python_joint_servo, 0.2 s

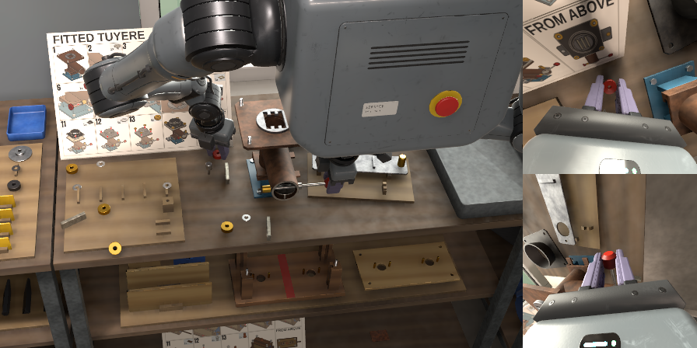R joints 13 26 -71 110 -34 -83 17, 262 -29 919, 29 -1 -96, -96 0 -29, 24. L joints 37 33 -75 69 -36 -26 -110, 492 191 829, 25 -17 -95, -51 -86 2, 25. Torso joints 633. Base. Camera -872 362 2075, 71 -15 -69, -17 -99 4
right.servo_j([0.223, 0.446, -1.242, 1.914, -0.587, -1.454, 0.290])
right.gripper.move(0.024)
left.servo_j([0.650, 0.580, -1.301, 1.210, -0.636, -0.462, -1.920])
left.gripper.move(0.025)
torso.move(0.633)
base.move(0.000, 0.000, 0.000)

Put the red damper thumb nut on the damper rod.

right.servo_j([0.225, 0.446, -1.245, 1.915, -0.586, -1.447, 0.291])
right.gripper.move(0.001)
left.servo_j([0.618, 0.648, -1.259, 1.298, -0.662, -0.398, -1.870])
left.gripper.move(0.000)
